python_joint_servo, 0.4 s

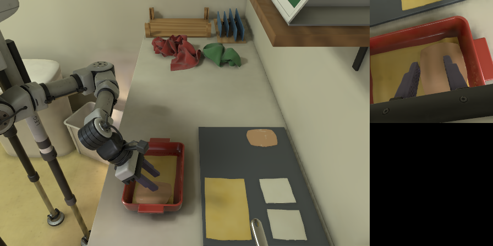R joints -84 84 86 136 128 92 -80, 675 166 933, 51 32 -80, 52 -85 0, 40. Torso joints 622. Base. Camera 1047 -235 1604, -42 64 -65, 84 55 0
arm.servo_j([-1.470, 1.463, 1.498, 2.375, 2.237, 1.602, -1.399])
arm.gripper.move(0.040)
torso.move(0.622)
base.move(0.000, 0.000, 0.000)

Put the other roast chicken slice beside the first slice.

arm.servo_j([-1.480, 1.502, 1.399, 2.374, 2.146, 1.631, -1.371])
